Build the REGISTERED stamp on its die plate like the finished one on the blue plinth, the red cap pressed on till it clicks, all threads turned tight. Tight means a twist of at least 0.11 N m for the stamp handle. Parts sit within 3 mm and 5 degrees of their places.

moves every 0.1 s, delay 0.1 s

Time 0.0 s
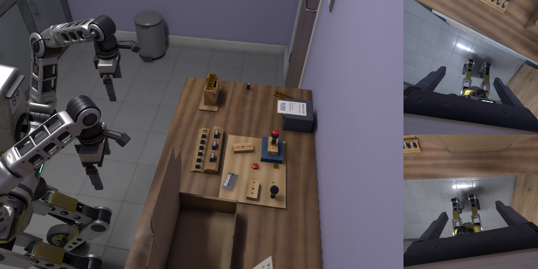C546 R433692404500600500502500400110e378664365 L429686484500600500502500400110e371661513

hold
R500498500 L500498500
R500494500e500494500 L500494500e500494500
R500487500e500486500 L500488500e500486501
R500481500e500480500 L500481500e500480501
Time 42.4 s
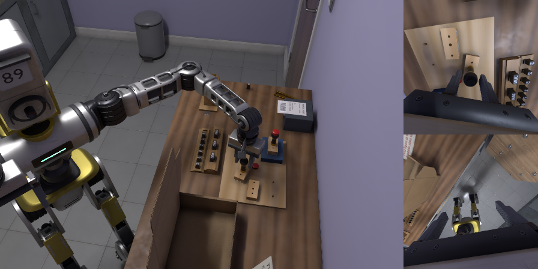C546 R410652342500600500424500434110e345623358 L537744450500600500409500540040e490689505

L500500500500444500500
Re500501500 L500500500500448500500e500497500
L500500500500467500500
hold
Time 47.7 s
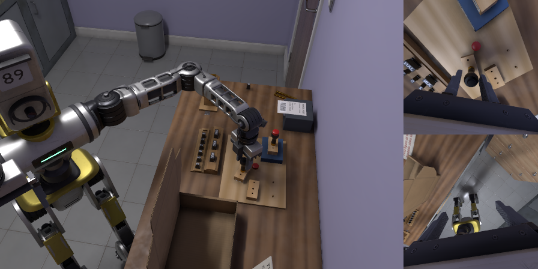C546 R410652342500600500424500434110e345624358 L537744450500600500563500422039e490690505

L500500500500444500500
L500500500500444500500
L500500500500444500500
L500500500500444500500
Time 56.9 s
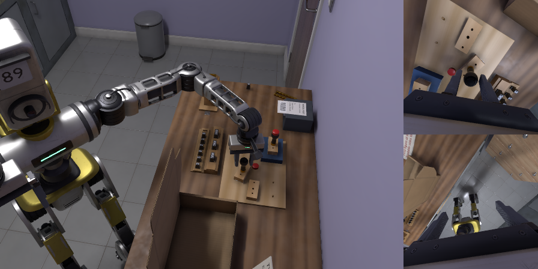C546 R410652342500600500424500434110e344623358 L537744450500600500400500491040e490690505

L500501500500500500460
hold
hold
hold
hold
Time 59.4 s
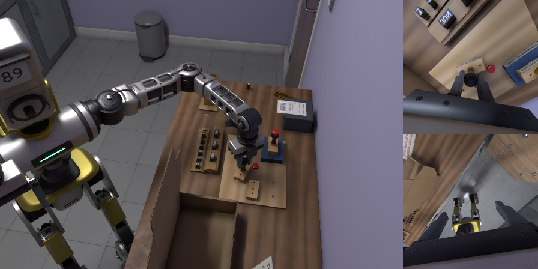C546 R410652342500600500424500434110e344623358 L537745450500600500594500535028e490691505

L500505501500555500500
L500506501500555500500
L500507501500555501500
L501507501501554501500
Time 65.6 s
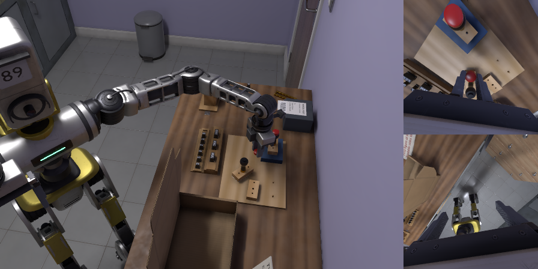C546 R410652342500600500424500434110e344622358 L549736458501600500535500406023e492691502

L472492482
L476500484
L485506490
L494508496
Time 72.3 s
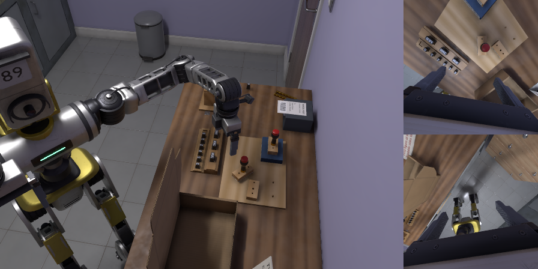C546 R410652342500600500424500434110e344622358 L520717453500600500535500406110e485686511

done
